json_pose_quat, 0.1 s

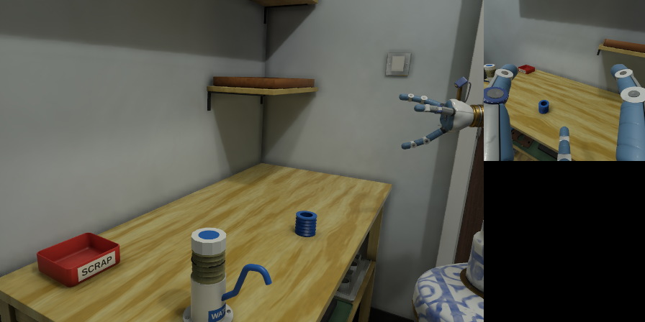R 229 -289 327, 99 10 -7, 7 -92 -38, 142, tips 0 -82 147, 71 41 147, -71 41 147. Base. Camera 425 763 428, 24 -94 -24, -97 -25 3
{"arm": {"position": [0.229, -0.289, 0.327], "rotation": [0.167, -0.723, 0.104, -0.662], "gripper": 0.142, "thumb": [0.000, -0.082, 0.147], "index": [0.071, 0.041, 0.147], "middle": [-0.071, 0.041, 0.147]}, "base": [0.000, 0.000, 0.000]}

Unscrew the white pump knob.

{"arm": {"position": [0.230, -0.288, 0.327], "rotation": [0.167, -0.724, 0.103, -0.661]}, "base": [0.028, 0.012, 0.000]}
